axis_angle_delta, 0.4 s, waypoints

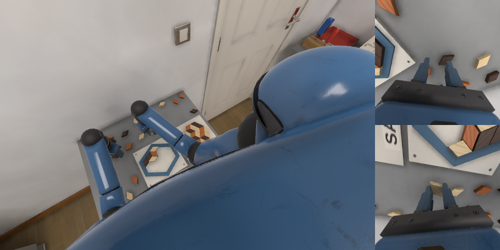R 491 -66 62, 1 0 -100, -30 95 0, 26. L 477 147 55, 0 0 -100, 71 70 0, 40. Base. Camera 83 -36 809, 38 -26 -89, -57 -82 0

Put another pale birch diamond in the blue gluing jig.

right position: -6.2 0.4 0.0; rotation: 0.00 0.02 1.00 20.2; gripper: 2.3
left position: 4.8 5.7 0.1; rotation: 0.01 0.00 1.00 6.1
base: 0.0 0.0 0.0
